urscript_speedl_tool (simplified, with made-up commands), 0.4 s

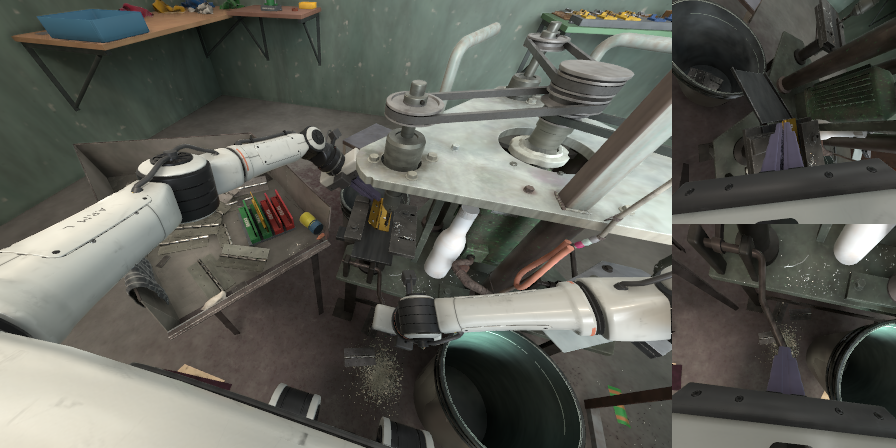R 152 637 206, 7 97 23, 97 -1 -26, 0. L 117 470 533, 70 71 8, 71 -68 -19, 1. Head 15 48. Camera 1080, 0 74 67, 100 0 0

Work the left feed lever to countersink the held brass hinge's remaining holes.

right: speedl(in_tool([-0.002, 0.000, 0.049, 0.00, 0.00, 0.00]), a=5)
right: rq_move(255)
left: speedl(in_tool([0.003, 0.006, -0.006, 0.00, 0.00, 0.00]), a=5)
left: rq_move(254)
set_head([0.00, 0.00])
